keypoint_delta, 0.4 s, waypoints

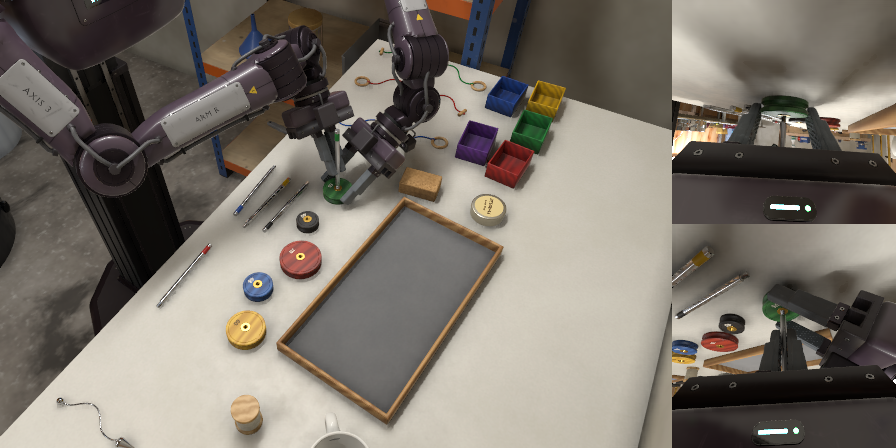R -3 706 722, 31 82 -48, 84 -1 54, 7. L 1 752 717, -67 60 -45, 56 0 -83, 54. Camera 1571, 0 77 64, 100 0 0

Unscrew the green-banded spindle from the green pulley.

R481500481547499533525500537 L501500501495500508505500492
